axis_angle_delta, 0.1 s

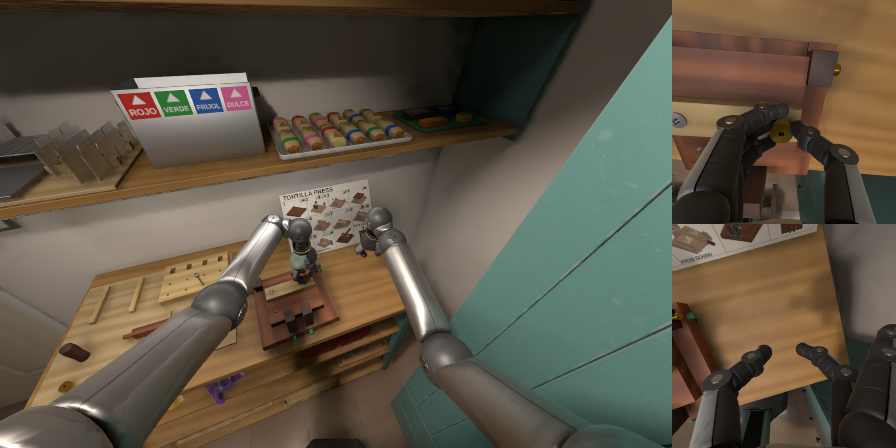R 701 -133 173, 30 -4 -95, 14 -99 8, 27, tips 0 -23 145, 23 101 130, 0 22 147, -23 101 131. L 647 110 111, 2 0 -100, 38 -92 1, 19, tips 0 16 145, 23 -4 143, 0 -20 147, -23 -15 147. Base. Head 0 41. Camera 141 -1 810, 75 0 -66, 0 -100 0

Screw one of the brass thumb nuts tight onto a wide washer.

right position: 0.0 0.0 0.0; rotation: -0.82 -0.58 0.02 0.1; gripper: 2.7; thumb: 0.0 0.0 0.0; index: 0.0 0.2 -0.2; middle: 0.0 0.0 0.0; ring: 0.0 0.2 -0.2
left position: 0.0 0.3 0.0; rotation: 0.05 0.00 1.00 1.0; gripper: 2.0; thumb: 0.0 0.0 -0.1; index: 0.0 0.0 0.0; middle: 0.0 -0.1 0.0; ring: 0.0 -0.1 0.0
base: 0.0 0.0 0.0
